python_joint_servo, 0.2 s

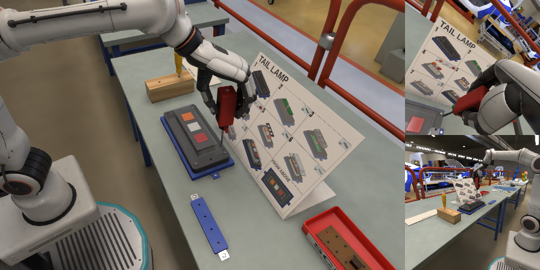R joints 27 -1 85 -21 67 -23, 577 -262 1092, -1 -11 -99, 91 -40 3, 36, tips 20 42 175, 30 98 178, 6 101 178, -18 93 173, -39 97 155. Torso joints 322. Base. Camera 230 -675 1533, 39 58 -72, 83 -56 0
arm.servo_j([0.474, -0.018, 1.482, -0.374, 1.163, -0.394])
arm.gripper.move(0.036)
arm.move_thumb(0.020, 0.042, 0.175)
arm.move_index(0.030, 0.098, 0.178)
arm.move_middle(0.006, 0.101, 0.178)
arm.move_ring(-0.018, 0.093, 0.173)
arm.move_little(-0.039, 0.097, 0.155)
torso.move(0.322)
base.move(0.000, 0.000, 0.000)

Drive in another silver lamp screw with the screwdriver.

arm.servo_j([0.434, 0.000, 1.478, -0.470, 1.144, -0.245])
arm.gripper.move(0.021)
arm.move_thumb(0.023, 0.075, 0.164)
arm.move_index(0.029, 0.076, 0.172)
arm.move_middle(0.005, 0.091, 0.175)
